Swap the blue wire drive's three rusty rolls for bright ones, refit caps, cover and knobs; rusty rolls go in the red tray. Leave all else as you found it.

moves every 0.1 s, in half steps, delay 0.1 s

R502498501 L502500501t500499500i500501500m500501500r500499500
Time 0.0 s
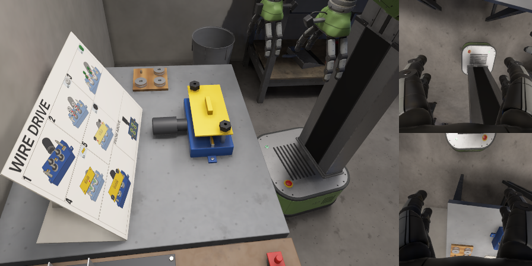C548 R560627480500600500529500404126t518426647i518574647m482574647r482426647e616580531 L587609427500600500471500596126t518574647i518426647m482426647r482574647e657574444

R502492497500524500500t500506500i500494500m500494500r500506500 L497504508500504500500t500494500i500506500m500506500r500494500
R502482490500562500500t500512500i500489500m500489500r500511500 L491514520500512500500t500488500i500512500m500512500r500488500
R503474482500584500500t500511500i500489500m500489500r500511500 L485520528500516500500t500489500i500512500m500512500r500488500
R502468480500590500500t500509499i500490499m500490499r500510499 L484520530500518500500t500491500i500511500m500511500r500489500
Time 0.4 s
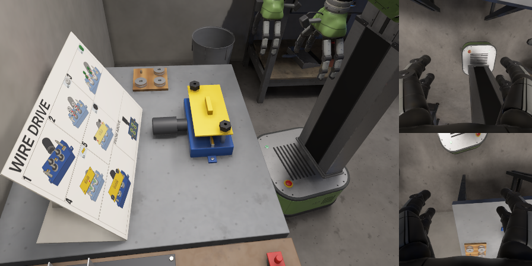C548 R560624479500600500499500400114t518435647i518565647m482565647r482435647e615580530 L585611430500600500476500597113t518565647i518435647m482435647r482565647e656576444

R503466478500590500500t500506500i500489500m500489500r500511500 L488514524500512500500t500494500i500511500m500511500r500489500
R504466476500590500500t500505500i500489500m500489500r500511500 Lt500495500i500511500m500511500r500489500
R505468479500590500500t500505500i500488500m500488500r500512500e489484485 Lt500495500i500511500m500511500r500489500
R505470482500590500500t500507500i500489500m500489500r500511500e489484485 Lt500493500i500511500m500511500r500489500
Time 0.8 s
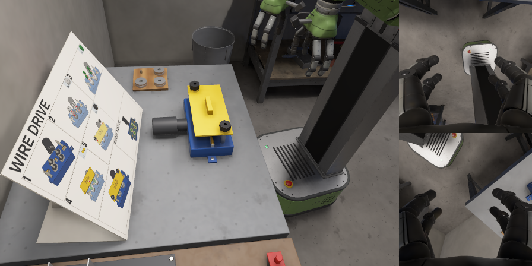C548 R560617473500600500436500423093t518443647i518552647m482552647r482448647e611580526 L583614434500600500483500599092t518556647i518448647m482448647r482552647e655578443

R504480488500566500500t500508500i500489500m500489500r500511500e491494489 L502498501t500492500i500511500m500511500r500489500
R501492496500530500500t500508500i500488500m500488500r500512500e496500495 Lt500491500i500512500m500512500r500488500
Rt500509500i500488500m500488500r500512500e498500499 Lt500491500i500512500m500512500r500488500
Rt500509500i500488500m500488500r500512500 L502498501500502500500t500491500i500512500m500512500r500488500
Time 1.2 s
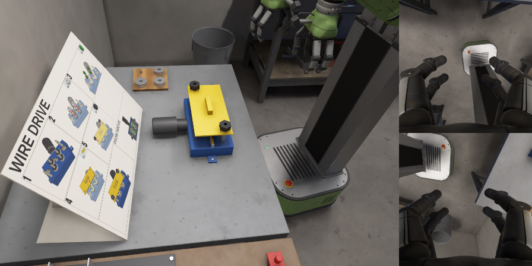C548 R561614471500600501411500454070t518453647i518538647m482538647r482461647e610578524 L583614434500600500483500599068t518546647i518462647m482462647r482538647e655578443

Rt500509500i500488500m500488500r500512500 Lt500492500i500512500m500512500r500488500
Rt500511500i500493500m500493500r500507500 Lt500489500i500506500m500506500r500494500
Rt500512500i500494500m500494500r500506500 Lt500488500i500506500m500506500r500494500
R503500502t500512500i500496500m500496500r500504500 Lt500488500
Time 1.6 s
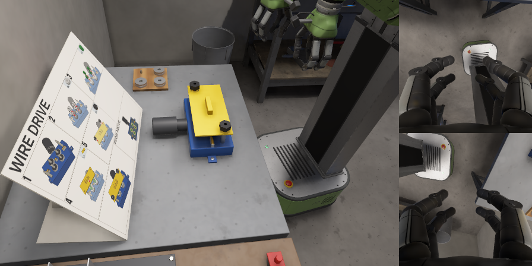C548 R561614471500600501412500453045t518466647i518527647m482527647r482473647e610578523 L583614434500600500484500599045t518534647i518473647m482473647r482527647e655578443

R505498503t500504499i500492498m500492498r500508498 L503498502t500496499i500509498m500509498r500491498
Rt500515495i500475491m500475491r500525491 Lt500484495i500525491m500525491r500475491
Rt500502500i500498500m500498500r500502500 Lt500497499i500503499m500503499r500497499
Rt500511497i500489496m500489496r500511496 Lt500488497i500511496m500511496r500489496
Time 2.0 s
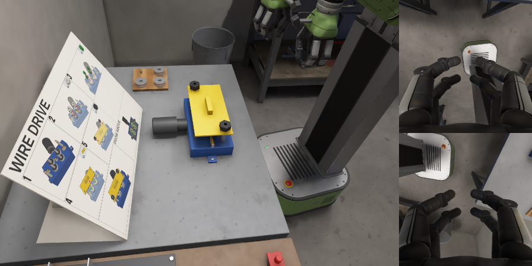C548 R561614471500600501412500453016t518479644i518511643m482511643r482489643e610578524 L583614434500600500484500599014t518520645i518489643m482489643r482511643e655578443

Rt500496502i500513504m500513504r500487504 Lt500504502i500486504m500486504r500514504
Lt500504502i500489503m500489503r500511503
B505504498
B513510495
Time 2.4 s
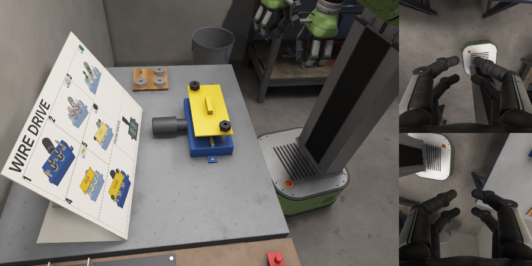C548 R561614471500600501412500453026t518478646i518520646m482520646r482480646e610578524 L583614434500600500484500599026t518522646i518480646m482480646r482520646e655578443

B522517492
R494504491500500500500 B531522490
R494504488 B538527488
B544532485
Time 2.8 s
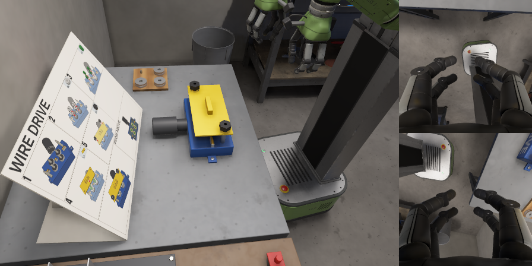C548 R553613464500600500410499456030t518477646i518522646m482522646r482477646e604578516 L575613426500600500486500599029t518523647i518477646m482477646r482523646e647578434

B549536483
B552538482
B553538482
B553538482
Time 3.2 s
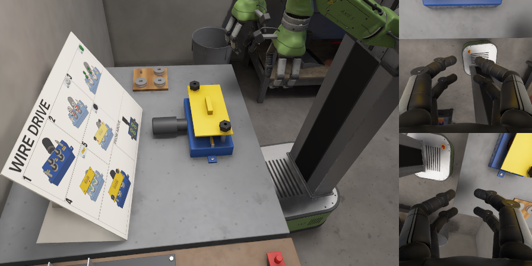C548 R534614447500600500408500460030t518477646i518523646m482523646r482477646e590578498 L554614408500600500491500600029t518523647i518477646m482477646r482523646e629578414

B552538482
B549536483
B545533485
B540529487
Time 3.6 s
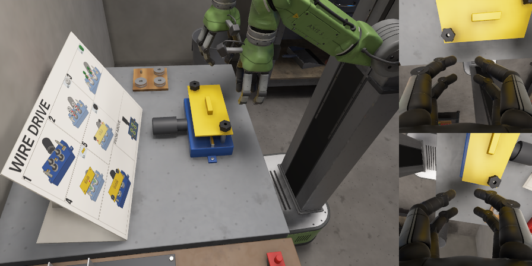C548 R515614431500600500406500465030t518477646i518523646m482523646r482477646e573578480 L532614391500600500497500600029t518523647i518477646m482477646r482523646e607578394

B533524488
B524518491
B516512494
hold
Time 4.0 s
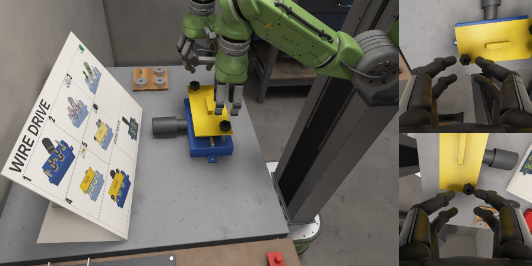C548 R503614423500600500405500468030t518477646i518523646m482523646r482477646e562578468 L519614382500600500500500600029t518523647i518477646m482477646r482523646e593577381

hold
hold
hold
hold
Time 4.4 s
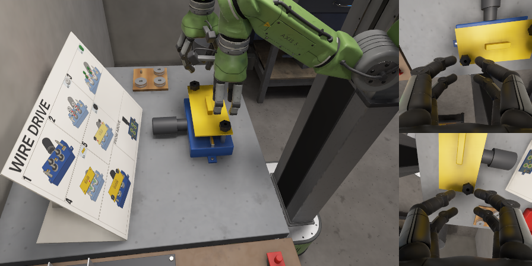C548 R503613423500600500405500468030t518477646i518523646m482523646r482477646e560578467 L519613383500600500500500600029t518523647i518477646m482477646r482523646e591577380

hold
hold
hold
hold
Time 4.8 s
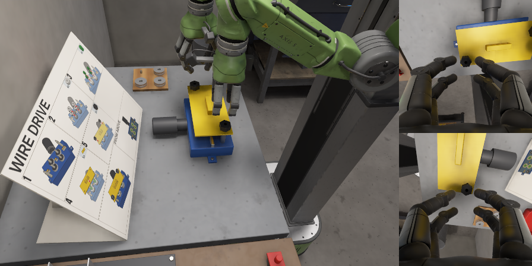C548 R502614423500600500405500468030t518477646i518523646m482523646r482477646e560578467 L518614382500600500500500600029t518523647i518477646m482477646r482523646e591578380

hold
R502520501500514500500t500503500i500498500m500498500r500502500 L512518504500514500500
R497542500500528500500t500507498i500489497m500489497r500511497e500530500 L519540501500526500500t500493498i500509497m500509497r500491497e510510500
R496552499500532500500t500501500i500498500m500498500r500502500 L517552500500532500500t500498500i500502500m500502500r500498500
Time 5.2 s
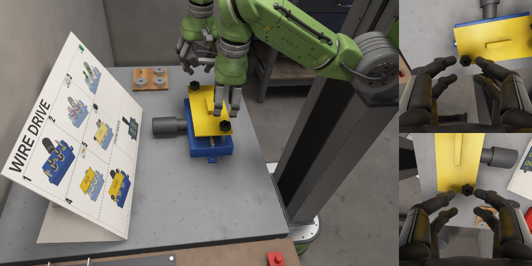C548 R503617423500600500403500475027t518478646i518522646m482522646r482478646e560580467 L520616382500600500507500600029t518523647i518477646m482477646r482523646e592579380

R498550499499530502500t500505499i500492498m500492498r500508498e507532505 L514552500499530502500t500494498i500508498m500508498r500492498e516514499
R502540501499522502500t500498502i500504502m500504502r500496502 L509542501499520502500t500487495i500518493m500518493r500482493
R503532502t500499501 L506534502502510501500t500502501i500498501m500498501r500502501
R502526501 L503526502
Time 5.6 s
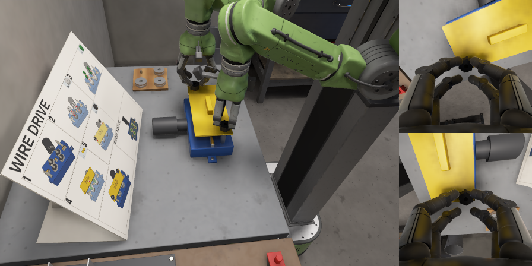C548 R502627423500600500400500494020t518481646i518517646m482517646r482483646e560587467 L522627382500600500525500597004t518512643i518491642m482491642r482509642e597582379

R502524501i500502500m500502500r500498500 L502524501t500509503
R502514501 L502514501499500502500
R502504501500502500500
hold
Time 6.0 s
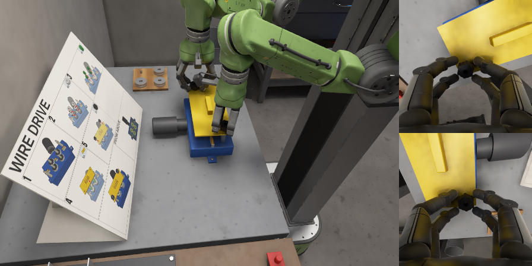C548 R502631423500600500400500494024t518480647i518520646m482520646r482480646e561590468 L522631382500600500526500597024t518521646i518480646m482480646r482520646e597585379

hold
R502500501500498500500t500503500i500498500m500498500r500502500 L503500502t500498500i500502500m500502500r500498500
Rt500505500i500495500m500495500r500505500 Lt500496500i500504500m500504500r500496500
Rt500505500 L502500501t500496500
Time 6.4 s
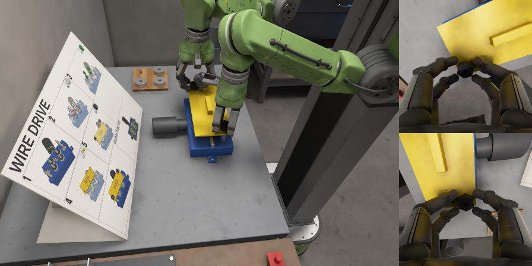C548 R502631423500600500400500494022t518481647i518519646m482519646r482481646e561590467 L522631382500600500526500597023t518520646i518481646m482481646r482519646e598585379

Rt500505500i500495500m500495500r500505500 Lt500496500i500504500m500504500r500496500
Rt500505500i500495500m500495500r500505500 L502500501500498500500t500496500i500504500m500504500r500496500
R502498501500492500500t500505500i500495500m500495500r500505500 L502500501500490500500t500496500i500504500m500504500r500496500
R502498501500450500500t500505500i500495500m500495500r500505500 L503498500500450500500t500496500i500504500m500504500r500496500
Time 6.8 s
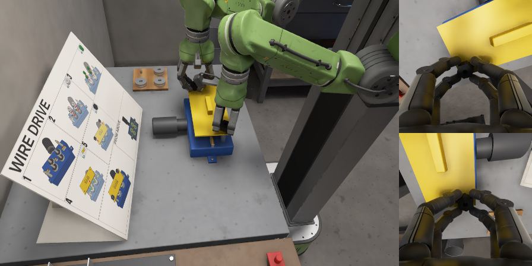C548 R502631423500600500400500493009t518488647i518513647m482513647r482487647e561590467 L522631382500600500524500597012t518514646i518485646m482485646r482515646e598585379

R502500501500406500500t500505500i500495500m500495500r500505500 L503498500500406500500t500496500i500504500m500504500r500496500
R502500501499386502500t500505500i500495500m500495500r500505500 L502498501500386500500t500496500i500504500m500504500r500496500
R503500502500382500500t500504500i500500499m500495500r500500499 L502498501500382500500t500501500i500505500m500500501r500495500
R502498501500382500500t500502499i500495498m500497499r500504498e505472503 L503500502500382500500i500506500r500494500
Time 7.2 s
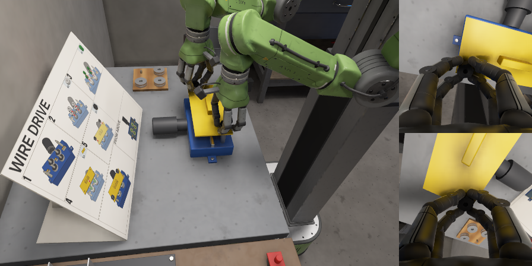C548 R502631423500600500427500431001t519493647i518510647m482508647r482490647e561588468 L522631382500600500457500590007t518511647i518488647m482488647r482512647e597588379

R502500501500382500500t500506496i500488494m500491495r500511495 L502500501500382500500i500507499m500500499r500493499e497512500
R502500501500382500500t500511494i500480491m500484491r500518492e503486502 L502500501500382500500t500498500i500503499m500503499r500497499e498502499
R502498501500382500500t500512493i500479489m500482490r500520490e502484501 L503500502500382500500t500493498i500510495m500511496r500490495
R502496501500382500500t499511494i500480490m500484491 L503500502500382500500t500488495i500517491m500518492r500483491
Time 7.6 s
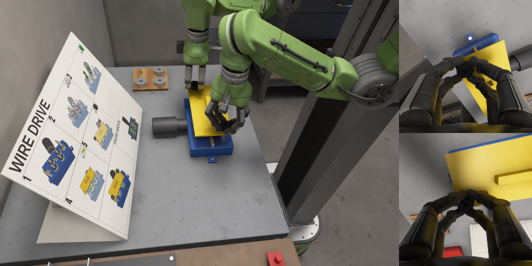C548 R502631423500600500508500400000t519496645i518509646m482505645r482492646e562583469 L522631382500600500403500523007t518512647i518489648m482488647r482511648e596591379

R503496502500382500500t499510495m500485492 L502500501500382500500t500486493i500522489m500521490r500477488
R503496502500382500500 L502498501500382500500i500517492m500518491r500482491
R503496502500382500500e502490501 L502496501500382500500r500486493
R503496502500380500500e500500500 L502496501500382500500r500488494
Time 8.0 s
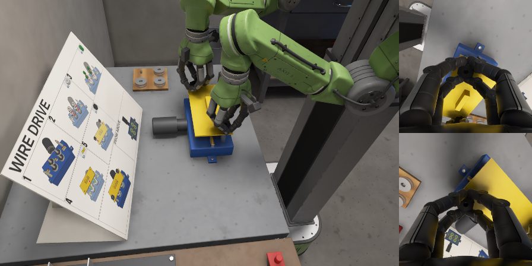C548 R502631423501600500583500444000t519497645i518509646m482504645r482493646e562579469 L522631383500600500421500439000t519509645i518495645m482492645r482504644e595595379

R503496502499382502500 L503496500500382500500t499488494
R503496502500382500500e500498500 L503496500500382500500
R503496502500382500500 L503498500500382500500
R503496502500382500500 L503498500500382500500
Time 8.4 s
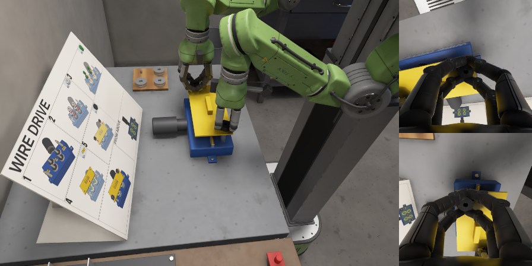C548 R502631422501600500595499530000t519496645i518509646m482504645r482492646e562578469 L522631383500600500498500400000t519509645i518495645m482492645r482504645e594597379

R503496502499382502500 L504496501500382500500
R503496502499382502500e498512499 L504496501500382500500e510468500
R502496504500382500500e498520499 L504498501500382500500
R500496503500382500500 L504498501499380502500
